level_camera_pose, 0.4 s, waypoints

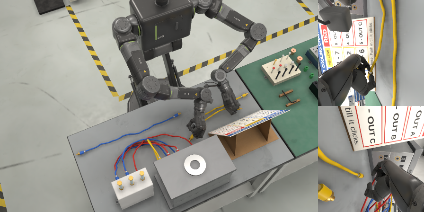R 157 1698 778, -61 70 -37, 52 0 -86, 12, tips 18 28 106, 17 66 108, 6 43 74, -10 41 66, -21 39 59. L 416 1707 932, 70 71 -10, 14 0 99, 4, tips 17 -34 106, 18 -60 107, 6 -45 63, -10 -42 56, -22 -42 51. Base. Camera 1745, -1 87 49, 100 1 0
R539924445439570463552500414012t500500500i500500500m500500500r500500500l500500500 L604927483570571490514500599004t500500500i500500500m500500500r500500500l500500500 B500500500

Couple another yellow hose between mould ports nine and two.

R540927444444570457561500421012r500500499l501500499 L604927483570571491514500599000t501494498i501506497l501501500
